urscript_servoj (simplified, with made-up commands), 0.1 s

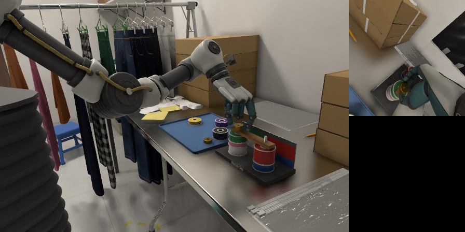R joints 36 24 64 -17 -103 90, 477 -537 114, 0 0 -100, -31 -95 0, 37, tips 15 21 124, 23 73 125, 6 73 125, -10 41 64, -22 40 58. Torso joints 343. Base. Camera -191 -707 384, 81 47 -34, 48 -87 -6
servoj([0.6289, 0.4250, 1.1236, -0.3037, -1.7911, 1.5717])
rq_move(156)
set_thumb([0.015, 0.021, 0.124])
set_index([0.023, 0.073, 0.125])
set_middle([0.006, 0.073, 0.125])
set_ring([-0.010, 0.041, 0.064])
set_little([-0.022, 0.040, 0.058])
set_torso([0.343])
set_base([0.000, 0.000, 0.0000])

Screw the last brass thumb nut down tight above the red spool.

servoj([0.6365, 0.4050, 1.1997, -0.3271, -1.8401, 1.5055])
set_index([0.024, 0.073, 0.125])
set_middle([0.007, 0.073, 0.125])
set_ring([-0.010, 0.041, 0.065])
set_base([0.000, 0.000, -0.0001])
